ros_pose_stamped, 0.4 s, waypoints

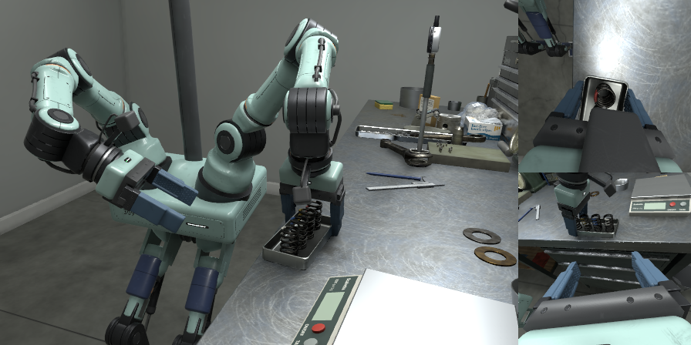R 387 251 67, -24 84 -48, 96 27 0, 94. L 247 436 19, -34 3 -94, 10 99 0, 75. Camera 946 559 337, -90 -29 -31, -32 95 4
right_pose: {position: {x: 0.3872, y: 0.2509, z: 0.0669}, orientation: {x: -0.519, y: -0.687, z: -0.306, w: 0.405}}
right_gripper: {position: 0.0937}
left_pose: {position: {x: 0.2469, y: 0.4357, z: 0.0187}, orientation: {x: -0.050, y: -0.983, z: -0.008, w: 0.175}}
left_gripper: {position: 0.0746}

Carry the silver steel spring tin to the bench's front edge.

right_pose: {position: {x: 0.3872, y: 0.2512, z: 0.0668}, orientation: {x: -0.519, y: -0.687, z: -0.306, w: 0.405}}
left_pose: {position: {x: 0.2464, y: 0.4300, z: 0.0177}, orientation: {x: 0.003, y: -0.985, z: 0.001, w: 0.175}}
left_gripper: {position: 0.0640}
